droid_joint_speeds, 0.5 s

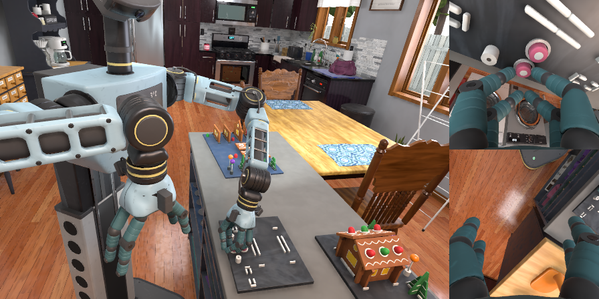R joints -14 101 30 135 -72 93 160, 332 -291 290, 0 0 -100, 36 93 0, 112, tips 19 -66 131, 19 66 131, -19 66 131, -19 -66 131. L joints 83 24 -115 94 -81 48 35, 401 4 35, -15 -32 -93, 89 -46 2, 19, tips 19 17 131, 19 -19 131, -19 -8 131, -19 8 131. Torso joints 781. Base. Camera 557 -601 653, -29 86 -43, 93 35 8

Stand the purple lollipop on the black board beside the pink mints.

[0.00, 0.00, 0.00, 0.00, 0.00, 0.00, 0.00, 0.00, 0.000, 0.000, 0.000, 0.000, 0.000, 0.000, 0.000, 0.000, 0.000, 0.000, 0.000, 0.000, 0.00, 0.00, 0.00, 0.00, 0.00, 0.00, 0.00, 0.74, 0.000, 0.009, 0.000, 0.000, -0.002, 0.001, 0.000, -0.023, 0.000, 0.000, 0.023, 0.000, 0.000, 0.000, 0.000, 0.000]
